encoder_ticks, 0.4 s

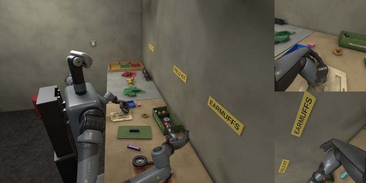R joints -28 48 21 117 -70 30 -129, 497 -319 1106, 51 86 4, 81 -46 -36, 96, tips 17 -13 122, 29 106 123, 6 107 125, -18 107 121. L joints -34 80 -16 120 7 -9 114, 425 324 845, 17 -62 -77, -92 -38 10, 23, tips 16 -18 123, 25 -69 125, 6 -45 64, -14 -43 56. Torso joints 676. Base. Camera 28 -810 1709, 36 80 -48, 91 -42 -1
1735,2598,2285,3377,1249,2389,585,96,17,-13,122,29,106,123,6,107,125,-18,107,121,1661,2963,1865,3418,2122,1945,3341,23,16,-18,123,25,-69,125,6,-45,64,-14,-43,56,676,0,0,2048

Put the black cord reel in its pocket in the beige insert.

1735,2598,2285,3376,1249,2389,585,96,17,-13,122,29,106,124,6,107,125,-18,107,121,1683,2945,1839,3400,2119,1947,3329,7,21,-37,120,23,-51,119,6,-45,64,-13,-43,56,676,0,0,2048
